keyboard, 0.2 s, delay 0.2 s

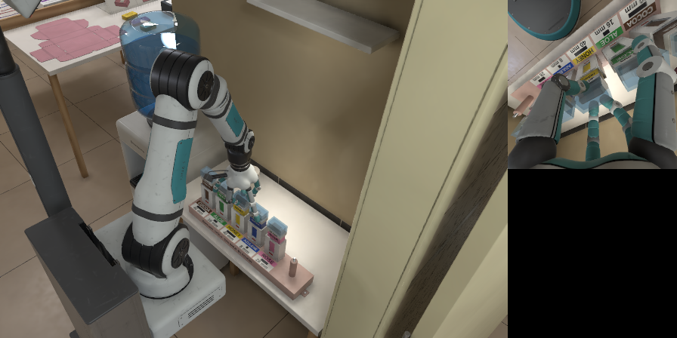R -11 1008 956, 4 100 5, 67 -6 74, 27, tips 0 -21 145, 89 -29 145, 11 19 145, -10 19 145, -95 -31 143. Base. Camera 1185, 2 68 74, 100 -3 0

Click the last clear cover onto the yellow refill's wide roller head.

> z5 thumb 0 -2 0 index 2 -1 -1 middle 2 3 1 ring -2 3 1
